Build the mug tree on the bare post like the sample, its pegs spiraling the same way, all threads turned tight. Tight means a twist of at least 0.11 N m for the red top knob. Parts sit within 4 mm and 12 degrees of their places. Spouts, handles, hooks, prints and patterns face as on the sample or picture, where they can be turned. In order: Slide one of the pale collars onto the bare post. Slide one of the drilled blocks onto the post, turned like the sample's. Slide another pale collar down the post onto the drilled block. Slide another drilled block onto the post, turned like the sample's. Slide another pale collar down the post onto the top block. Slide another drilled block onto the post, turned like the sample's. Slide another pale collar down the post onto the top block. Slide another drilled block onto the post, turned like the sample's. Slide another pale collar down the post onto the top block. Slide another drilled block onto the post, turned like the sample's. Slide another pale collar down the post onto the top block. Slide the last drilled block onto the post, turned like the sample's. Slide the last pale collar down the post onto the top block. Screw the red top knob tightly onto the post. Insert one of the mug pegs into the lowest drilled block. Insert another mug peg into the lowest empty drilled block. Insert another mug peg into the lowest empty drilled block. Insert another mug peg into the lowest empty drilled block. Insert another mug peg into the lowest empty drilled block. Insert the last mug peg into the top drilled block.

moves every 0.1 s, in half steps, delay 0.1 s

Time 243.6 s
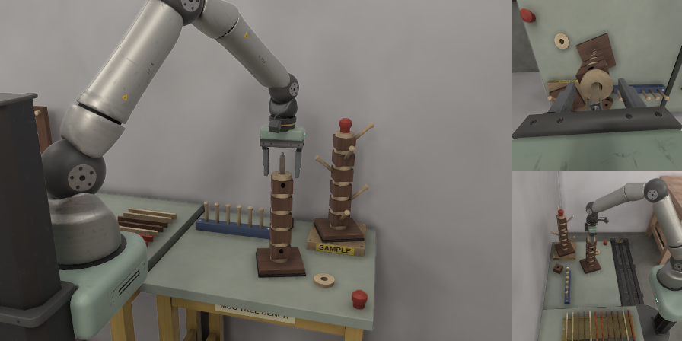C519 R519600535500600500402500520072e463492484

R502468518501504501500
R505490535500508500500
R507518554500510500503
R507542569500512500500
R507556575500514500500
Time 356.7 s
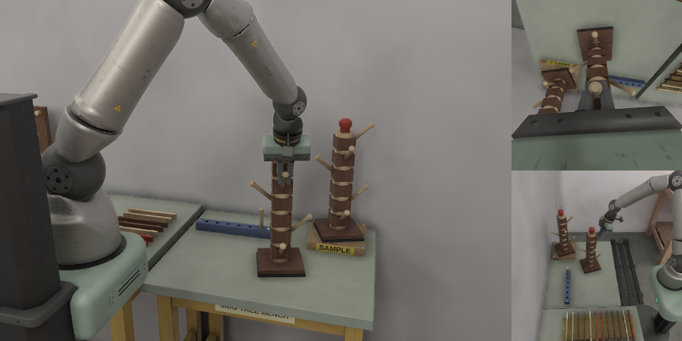C519 R520601521499594534400500496010e471489449

R499510513
R499508510
hold
hold
R500500500
hold
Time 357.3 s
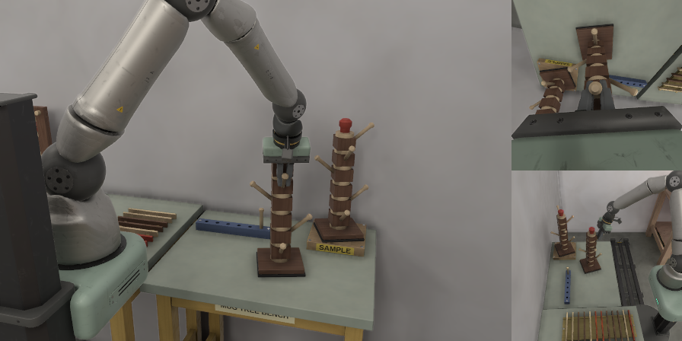C519 R520602523499594534400500496010e473490451

hold
hold
R500500500500500500522
hold
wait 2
R500496500
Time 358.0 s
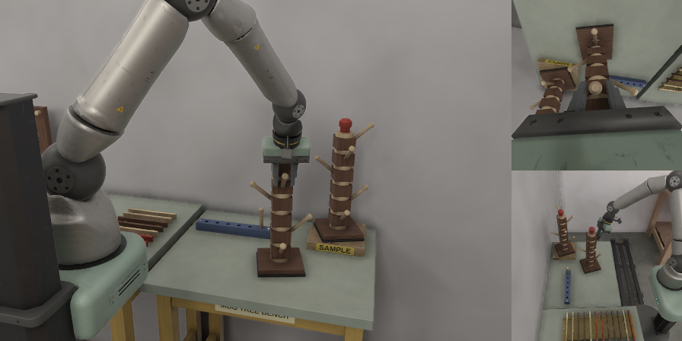C519 R520602523499594534400500496032e473490451

R500488494
R500474486
R495454476497498500500
R485440478493496502500
R467438497487490499500
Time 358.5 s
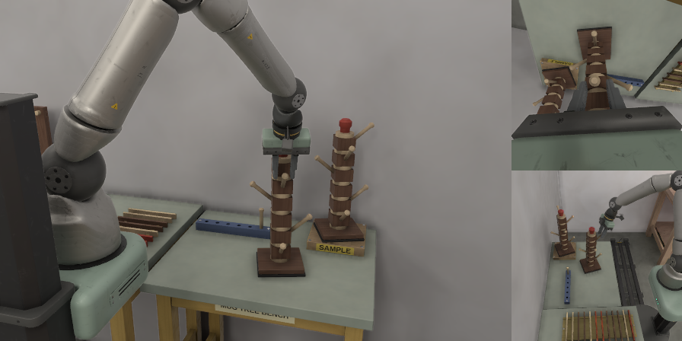C519 R519594519499595532400500496032e468487449

R451444520480482498500
R439452536476478497500
R441464543474476495500
R452486548474476495500
R466510551474474495500
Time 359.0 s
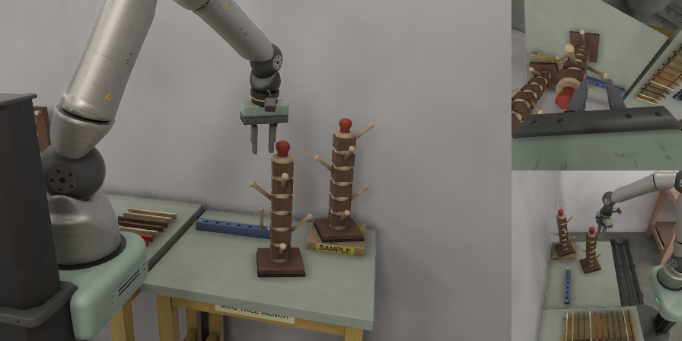C519 R505581526498599512403501477032e456481456

R479530554477472492500
R488546557480472492500
R496562560480472492500
R503574561481472491500
R508578562483472489500
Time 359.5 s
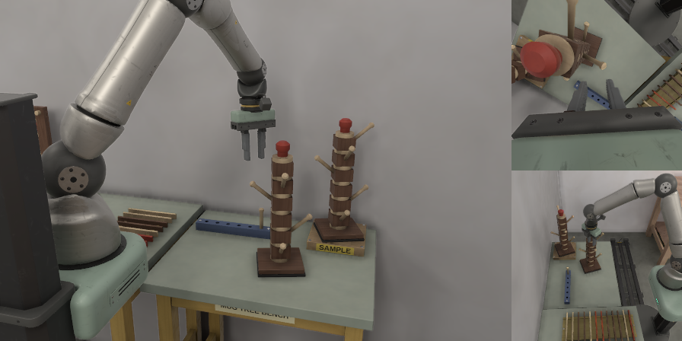C519 R501593542505599491412500452032e465489473

R511580562484472488500e534566581
R511582562485472486500e525568581
R512582560485472486500e513570583
R511580562487472485500e506572582
R512580563487472485500
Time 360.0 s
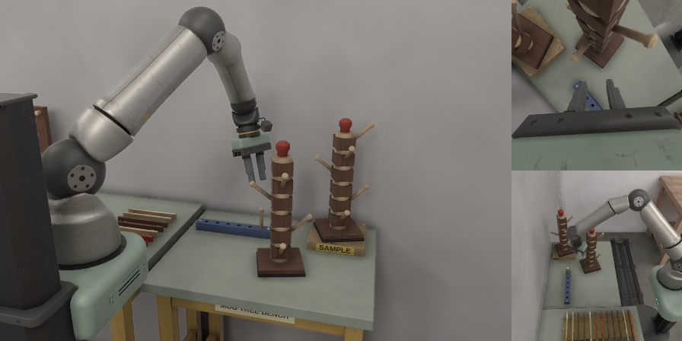C519 R504616559520596478428499430032e473508496

R513580562488472483500
R512578560491474483500
R512570558492476485500
R512558549493478488500
R508540532495484490500
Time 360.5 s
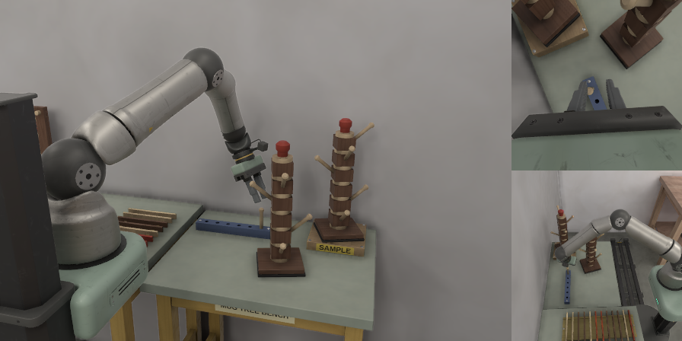C519 R507637576539589475448500415032e470530517

R505522518498492493500
hold
R500502503
R500500500
hold
R500504500
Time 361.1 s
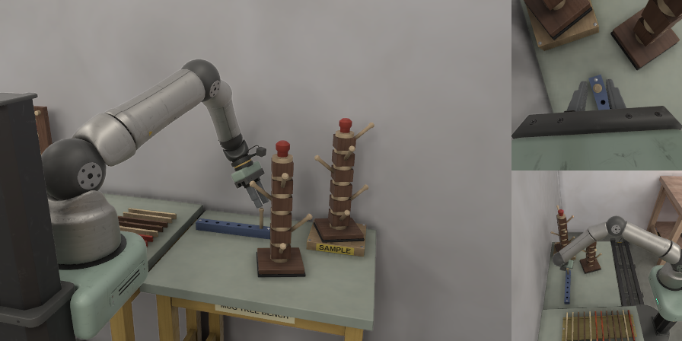C519 R508641580544586476452500412032e468537522

R500514500
R500530500
R500548500
R501556499
R501550499
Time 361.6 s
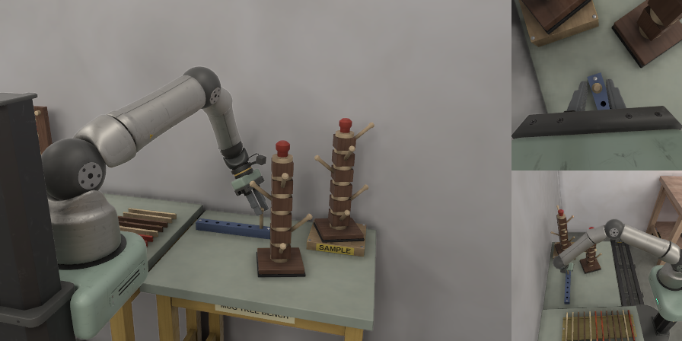C519 R508650579544587476452500412032e468541524

R500534500e506526503
R500520500
R501510499500500500468
R500504500
hold
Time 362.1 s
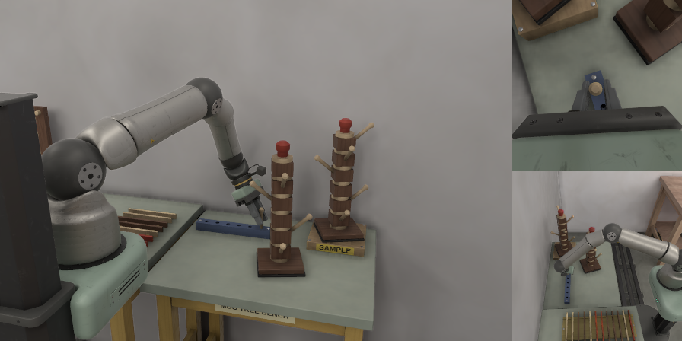C519 R508656579544587476452500412011e469548525

R500502500
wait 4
R500490500
R500474500
R503448497500498503500
R508430494502494507500
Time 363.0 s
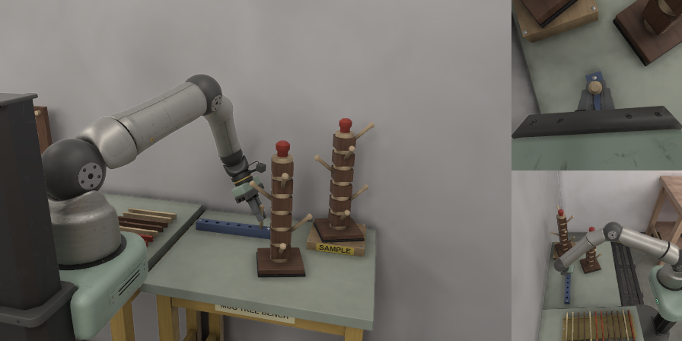C519 R508652579544587476453500412009e469546525

R519418485506490511500
R528414476508484518500
R532410472509482522500
R532408472509482522500e544438418
R532408472506482522500
